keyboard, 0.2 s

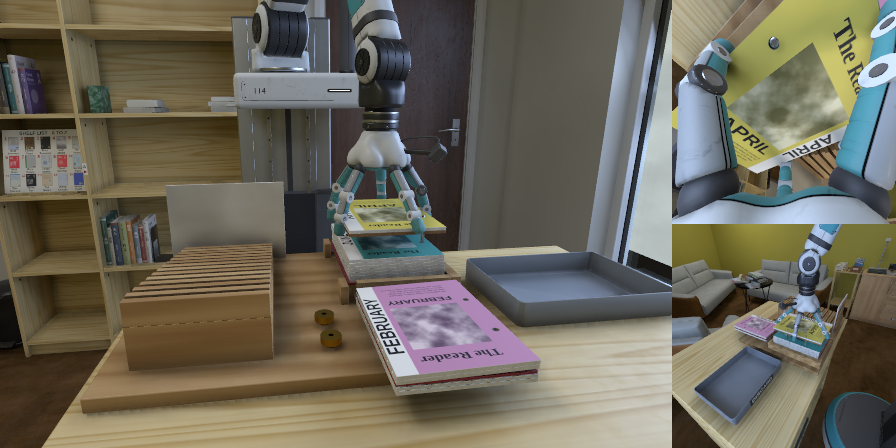R 69 187 724, -2 100 0, -99 -2 -15, 156, tips 0 -88 147, 112 -36 129, 47 71 148, -47 70 148, -112 -36 129. Base. Camera 303, 0 26 96, 100 1 0

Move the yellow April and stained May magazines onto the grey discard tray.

> r12 x15 thumb 0 1 0 middle 1 0 0 ring -1 -1 0
